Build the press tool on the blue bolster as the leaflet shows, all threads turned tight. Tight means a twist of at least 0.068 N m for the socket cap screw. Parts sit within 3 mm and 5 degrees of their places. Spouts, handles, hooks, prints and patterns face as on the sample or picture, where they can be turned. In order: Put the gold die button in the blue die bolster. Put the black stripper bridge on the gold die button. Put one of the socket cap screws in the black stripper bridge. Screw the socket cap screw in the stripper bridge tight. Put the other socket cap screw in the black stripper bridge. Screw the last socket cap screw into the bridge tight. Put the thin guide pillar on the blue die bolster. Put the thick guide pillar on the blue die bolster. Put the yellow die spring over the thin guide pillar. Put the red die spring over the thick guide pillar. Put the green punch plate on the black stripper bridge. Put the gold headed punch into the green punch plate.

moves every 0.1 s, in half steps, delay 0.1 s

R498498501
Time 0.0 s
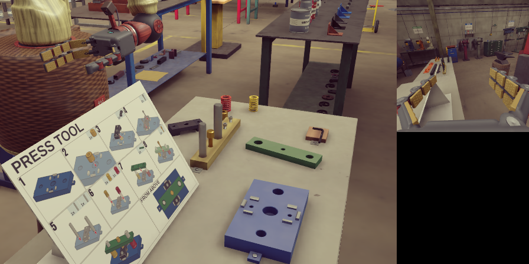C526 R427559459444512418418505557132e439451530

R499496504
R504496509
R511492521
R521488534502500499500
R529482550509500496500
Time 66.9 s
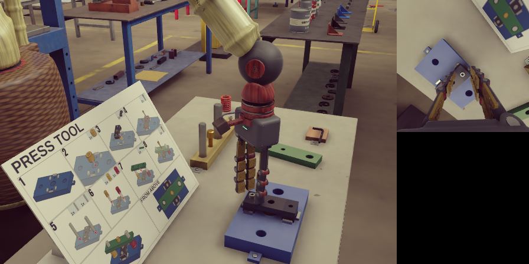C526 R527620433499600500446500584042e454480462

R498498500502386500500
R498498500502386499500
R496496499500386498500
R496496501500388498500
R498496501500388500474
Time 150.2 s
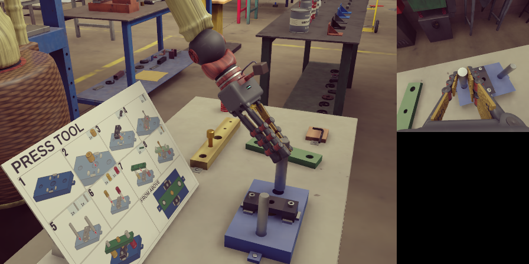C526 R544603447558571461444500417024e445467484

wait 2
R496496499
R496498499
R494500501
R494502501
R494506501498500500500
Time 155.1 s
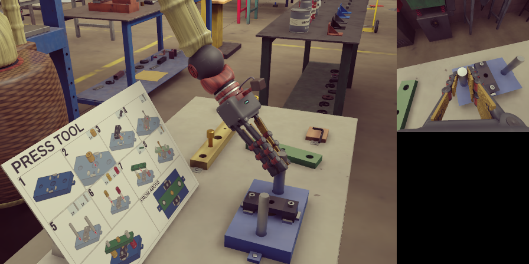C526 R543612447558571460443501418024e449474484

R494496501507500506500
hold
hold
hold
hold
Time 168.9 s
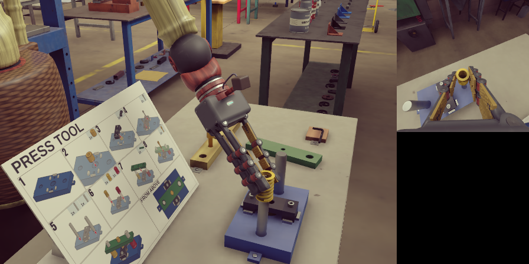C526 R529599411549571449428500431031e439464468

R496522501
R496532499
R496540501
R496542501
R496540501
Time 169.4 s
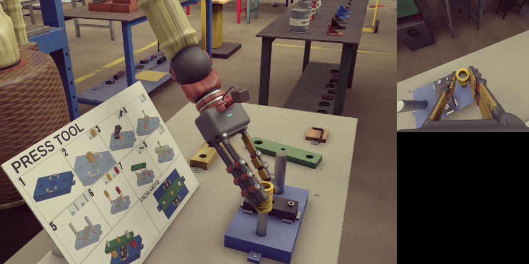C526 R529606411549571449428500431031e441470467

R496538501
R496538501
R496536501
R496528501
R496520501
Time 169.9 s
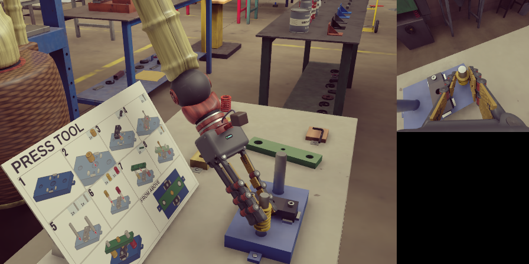C526 R528618411549571449428500431031e444479466

R496510501
R496502501
hold
Re517506496
hold
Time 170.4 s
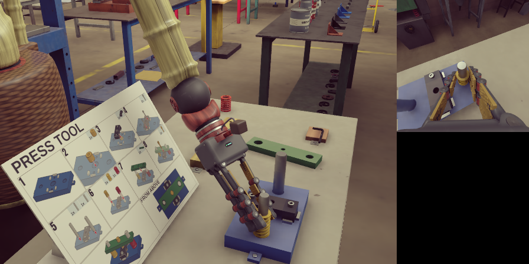C526 R528621411549570449428500431031e445482466

hold
R498500500500500500516
R500500500
hold
hold
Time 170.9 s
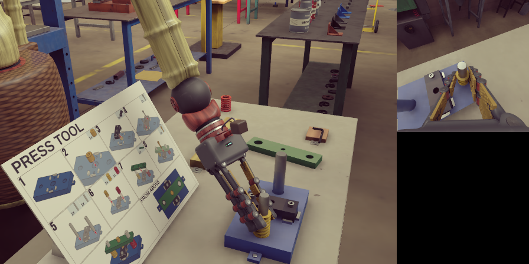C526 R529621411549570449428500431031e446481466

R500500500
hold
hold
R496494499
hold
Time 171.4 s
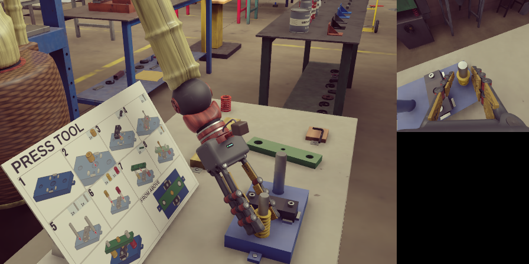C526 R529622411549570449428500431047e446482466

hold
hold
hold
R495492503
R490484508
R482474516
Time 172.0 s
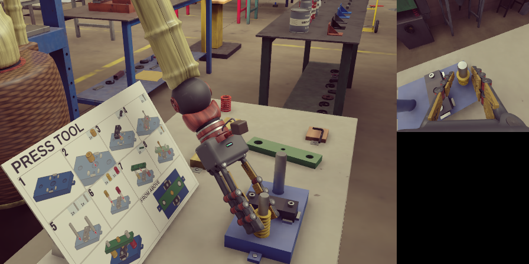C526 R528620412549570449428500431047e445480466

R476466523500500500540
R471460534500500500540
R471458544500498502540
R475462562501494502540
R481470578501492502537
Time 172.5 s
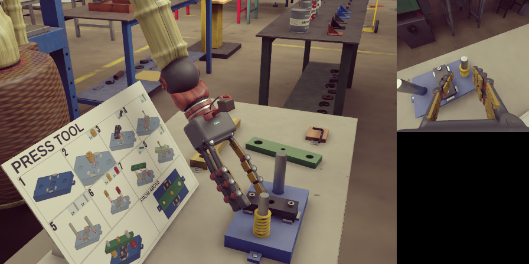C526 R522612421549571449429500430057e441472471

R485482597501490502500
R490490609501486502500
R495494614503486503500
R497496615503486503500
R499498615501484502500
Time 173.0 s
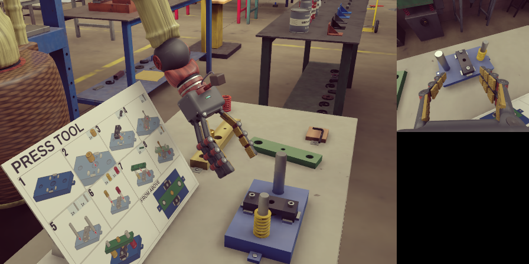C526 R520609448553572456436499423090e438465484

R495500614501484502500
R498498613502486500500
R500498613504486501500
R500500613504484501500
R500498613502484500500
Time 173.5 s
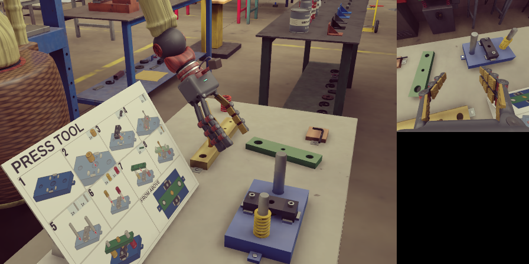C526 R520609482557574465448499414090e437462503

R497500615502484500500
R499500615502486500500
R498500613502486500500
R500500613502484499500
R500500613502484499500
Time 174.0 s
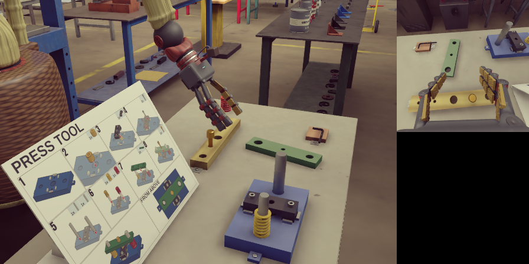C526 R520610512561574473460500408090e436463519

R498500613502484499500
R500500613500484498500
R500500613500484498500
R500502613500486498500
R500502613502486499500
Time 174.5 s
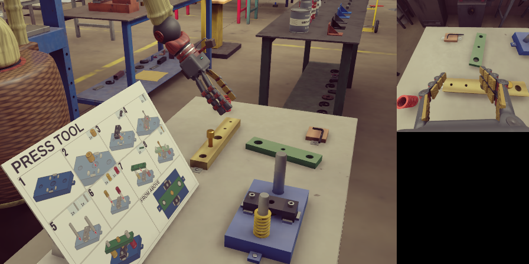C526 R520611540565573480471500404090e435465532

R498504613502484499500
R498502613500484498500
R498504613501484496500
R498510611501486496500
R500516597501488496500
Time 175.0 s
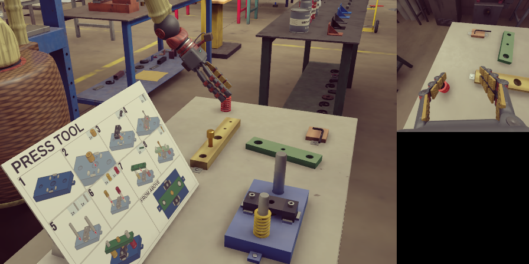C526 R520613570569572489484500401090e432470547

R500520578500488498500
R499522549500492498500
R498518526502494499500
R496510507
R498502501
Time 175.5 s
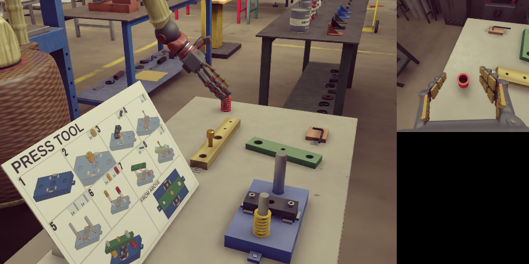C526 R520619586570571494491500400090e432478557

R497498497500500500500
hold
R498496500
hold
hold
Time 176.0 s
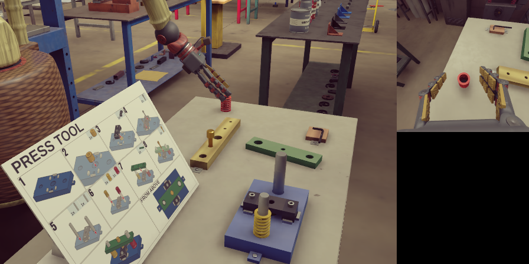C526 R520620586570571494491500400090e432479557

hold
R497496495
hold
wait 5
R499500498
R499506498500500500460
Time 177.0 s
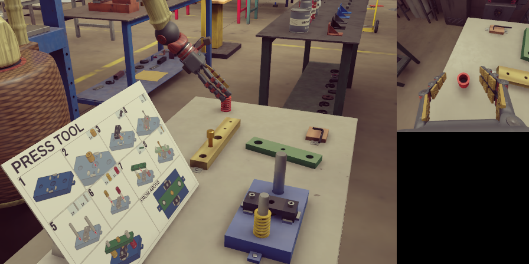C526 R520620586570571494491500400090e432479557

R499516498500500500460
R499522498500500498460
R499524498
R496524499
R496518499498500500460
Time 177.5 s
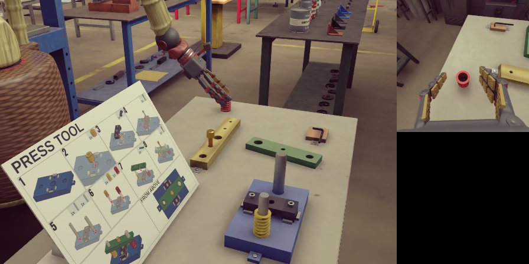C526 R521625586571571494491501400086e434484558

R498510500498500500460
R498502500500500500460
R497498497500500500465
hold
hold
